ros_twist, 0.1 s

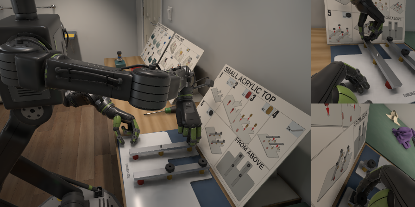R 504 -221 58, 0 1 -100, -5 -100 -1, 20, tips 16 29 124, 24 63 125, 6 65 125, -10 43 56, -22 42 51. L 291 -137 28, -1 -71 -71, -100 2 0, 20, tips 15 -29 124, 24 -64 125, 6 -64 125, -10 -40 67, -21 -39 60. Base. Camera 230 -824 544, 21 86 -47, 97 -24 0

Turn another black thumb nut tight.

right_twist: {linear: {x: -0.001, y: -0.004, z: 0.002}, angular: {x: 0.00, y: 0.00, z: 0.00}}
right_gripper: {position: 0.005}
right_thumb: {thumb_x: 0.000, thumb_y: 0.000, thumb_z: 0.000}
right_index: {index_x: 0.000, index_y: 0.000, index_z: 0.000}
right_middle: {middle_x: 0.000, middle_y: 0.000, middle_z: 0.000}
right_ring: {ring_x: 0.000, ring_y: 0.000, ring_z: 0.000}
right_little: {little_x: 0.000, little_y: 0.000, little_z: 0.000}
left_twist: {linear: {x: 0.000, y: 0.000, z: 0.000}, angular: {x: 0.00, y: 0.00, z: 0.00}}
left_gripper: {position: 0.022}
left_thumb: {thumb_x: 0.000, thumb_y: 0.000, thumb_z: 0.000}
left_index: {index_x: 0.000, index_y: 0.000, index_z: 0.000}
left_middle: {middle_x: 0.000, middle_y: 0.000, middle_z: 0.000}
left_ring: {ring_x: 0.000, ring_y: 0.000, ring_z: 0.000}
left_little: {little_x: 0.000, little_y: 0.000, little_z: 0.000}
cmd_vel: {linear: {x: 0.000, y: 0.000}, angular: {z: 0.00}}
